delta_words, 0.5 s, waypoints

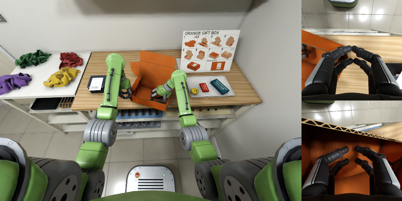R 30 671 464, -47 88 5, -88 -47 8, 14, tips 18 -14 145, 18 16 146, -18 16 147, -18 -15 146. L -159 601 446, 1 100 1, -100 1 -4, 0, tips 18 6 146, 18 -7 146, -18 -3 145, -18 12 145. Base. Head 0 56. Camera 1573, 0 83 56, 100 0 0

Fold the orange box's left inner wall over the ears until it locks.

R right 1 down 11 near 1 tipaway 0 open 15t499485504i500500500m500500500r500487504 L up 18 near 27 tipaway 0t500497499i500502498m500500500r500499499 B500500500
